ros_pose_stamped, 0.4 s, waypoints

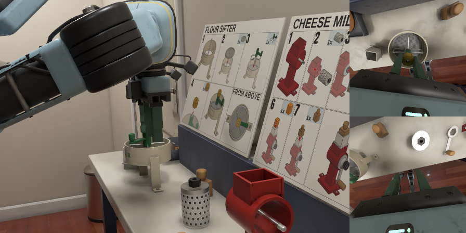R 452 -164 187, 0 1 -100, -2 -100 -1, 42. L 500 73 153, 0 1 -100, -40 -92 -1, 27. Base. Camera 207 -1016 388, 32 93 -19, 94 -33 -5
right_pose: {position: {x: 0.4518, y: -0.1637, z: 0.1870}, orientation: {x: -1.000, y: 0.009, z: 0.001, w: 0.005}}
right_gripper: {position: 0.0424}
left_pose: {position: {x: 0.4998, y: 0.0728, z: 0.1527}, orientation: {x: -0.979, y: 0.204, z: 0.002, w: 0.003}}
left_gripper: {position: 0.0270}
base: {forward: 0.0000, left: 0.0000, turn_left: 0.000}

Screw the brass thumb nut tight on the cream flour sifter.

right_pose: {position: {x: 0.4518, y: -0.1629, z: 0.1860}, orientation: {x: -1.000, y: 0.009, z: 0.001, w: 0.005}}
left_pose: {position: {x: 0.4991, y: 0.0731, z: 0.1519}, orientation: {x: -0.971, y: 0.237, z: 0.002, w: 0.004}}
left_gripper: {position: 0.0000}
base: {forward: -0.0007, left: -0.0002, turn_left: 0.000}
